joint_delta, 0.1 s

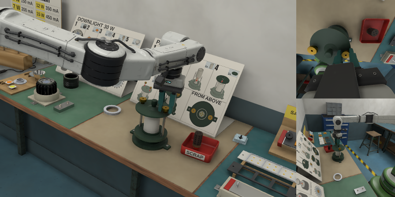R joints 85 78 -89 70 -101 88 154, 724 -418 1003, 0 0 -100, 18 -98 0, 25. Torso joints 522. Camera -275 -771 1552, 83 35 -44, 43 -90 10

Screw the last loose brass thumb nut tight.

R500500500499500500503515
